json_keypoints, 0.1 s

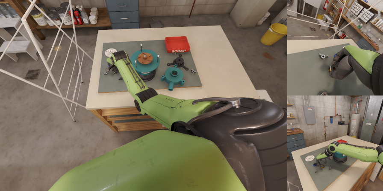R 675 -56 36, 3 1 -100, 97 23 3, 23, tips 15 25 125, 24 62 125, 6 64 125, -10 43 56. Base. Head -24 63. Camera 108 -25 695, 41 -18 -89, -40 -92 0
{"arm": {"points": [670.6, -56.9, 155.6, 653.6, -61.2, 34.9, 695.6, -51.3, 36.4], "thumb": [15.3, 25.0, 124.6], "index": [23.7, 62.2, 125.4], "middle": [6.1, 64.1, 125.4], "ring": [-10.0, 42.8, 55.9]}, "base": [0.0, 0.0, 0.000], "head": [-0.414, 1.101]}

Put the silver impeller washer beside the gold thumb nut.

{"arm": {"points": [670.5, -57.0, 151.9, 660.9, -59.5, 31.5, 688.5, -53.0, 32.5], "thumb": [15.5, 36.6, 122.2], "index": [22.8, 57.3, 124.1], "middle": [6.0, 57.9, 123.2], "ring": [-10.0, 42.1, 56.5]}, "base": [-0.1, 0.0, -0.001]}
